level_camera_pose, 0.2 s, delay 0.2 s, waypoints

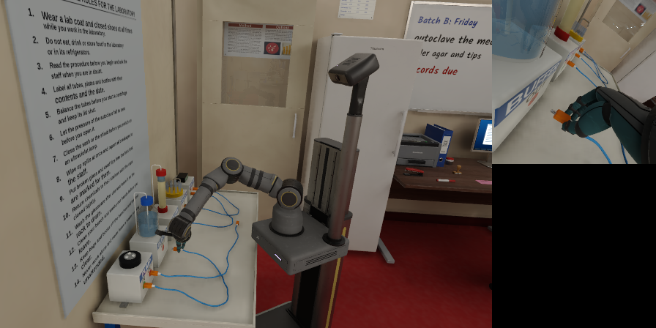R -229 757 1070, -19 98 9, 19 -5 98, 7, tips 12 29 105, 20 49 106, 6 48 106. Base. Camera 813, 2 34 94, 100 -5 0
R443689517481598509519495598007t500500500i500500500m500500500 B500500500

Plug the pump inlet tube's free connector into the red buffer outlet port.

R435689518480598509520495598000t502517495i498490497m499492497
